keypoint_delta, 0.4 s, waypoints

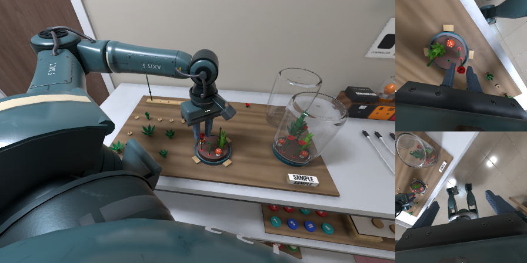R 334 23 116, 0 100 0, 69 0 -73, 110. L 14 368 366, 0 100 0, -89 0 -46, 26. Base. Head 47 44. Camera 1297, 0 70 72, 100 0 0

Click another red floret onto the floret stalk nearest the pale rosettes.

R500500500 L518479549495501499503501503 B500500500
